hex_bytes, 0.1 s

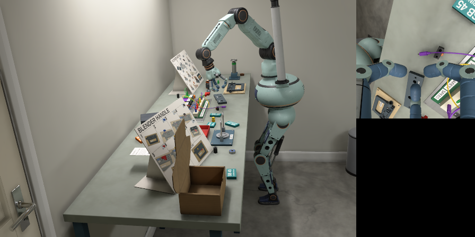R 211 637 2214, 37 93 4, -89 34 29, 30, tips 0 -23 132, 19 11 132, -20 12 133. Base. Camera 1629, -3 34 94, 100 9 0

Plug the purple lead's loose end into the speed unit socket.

8217E18078297AF727CA0800800800800800800800800800800800800
